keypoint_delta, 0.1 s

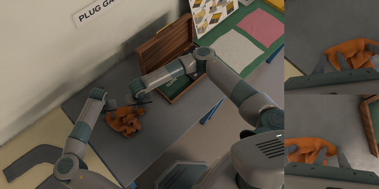R -46 1162 477, 0 100 0, 99 0 16, 42. L -224 1162 435, 1 100 0, 99 -1 16, 43. Base. Camera 1176, -3 90 44, 100 3 0

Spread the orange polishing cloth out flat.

R500503499501501501501501501 L500504500500500500500500500 B500500500
